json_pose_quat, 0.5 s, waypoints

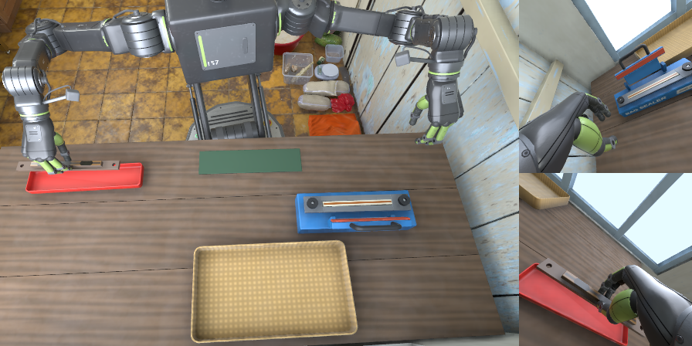R 309 -490 115, 6 -1 -100, 98 -19 6, 8, tips 16 36 123, 24 59 125, 6 59 124, -11 43 56, -22 41 51. L 467 412 225, 0 0 -100, -100 1 0, 37, tips 15 -21 125, 24 -73 126, 6 -72 125, -10 -40 66, -22 -39 59. Base. Camera 771 -67 869, -39 10 -92, 22 98 1
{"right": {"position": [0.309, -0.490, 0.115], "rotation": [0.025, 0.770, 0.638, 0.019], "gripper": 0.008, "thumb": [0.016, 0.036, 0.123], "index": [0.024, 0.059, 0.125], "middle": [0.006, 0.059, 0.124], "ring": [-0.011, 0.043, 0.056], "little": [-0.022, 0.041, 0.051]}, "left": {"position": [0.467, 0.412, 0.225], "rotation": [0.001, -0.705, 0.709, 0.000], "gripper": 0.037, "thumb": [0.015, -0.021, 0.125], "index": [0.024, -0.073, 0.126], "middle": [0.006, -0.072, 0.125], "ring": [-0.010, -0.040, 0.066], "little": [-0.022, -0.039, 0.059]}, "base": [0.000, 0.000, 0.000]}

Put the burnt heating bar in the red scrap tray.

{"right": {"position": [0.311, -0.488, 0.097], "rotation": [0.025, 0.765, 0.643, 0.019], "gripper": 0.000, "thumb": [0.018, 0.060, 0.113], "index": [0.022, 0.046, 0.120], "middle": [0.005, 0.047, 0.118], "ring": [-0.011, 0.044, 0.055], "little": [-0.021, 0.041, 0.051]}, "left": {"position": [0.466, 0.412, 0.225], "rotation": [0.001, -0.705, 0.709, -0.001], "index": [0.024, -0.072, 0.126], "little": [-0.022, -0.039, 0.060]}, "base": [0.000, 0.000, 0.003]}
